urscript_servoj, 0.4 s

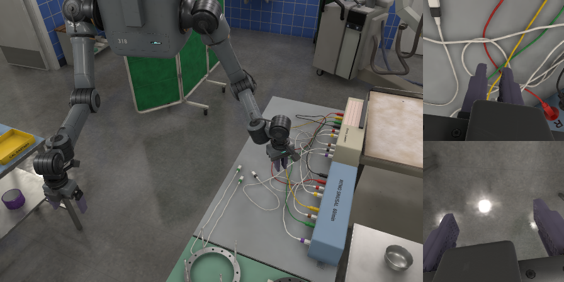R joints 29 -5 -10 67 3 -96 8, 585 -149 101, 0 0 -100, 0 -100 0, 94. L joints -13 21 22 99 66 -108 124, 253 567 87, -11 11 -99, -47 87 14, 18. Torso joints 591. Base. Camera 1197 501 996, -75 -16 -65, -19 98 -3
servoj([0.4976, -0.0852, -0.1683, 1.1732, 0.0564, -1.6776, 0.1325]) # right
rq_move(0) # right
servoj([-0.2329, 0.3748, 0.3774, 1.7248, 1.1542, -1.8925, 2.1667]) # left
rq_move(205) # left
set_torso([0.591])
set_base([0.000, 0.000, 0.0000])

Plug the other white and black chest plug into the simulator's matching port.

servoj([-0.2227, 0.4007, 0.3096, 1.7252, 1.1406, -1.9134, 2.4059]) # left
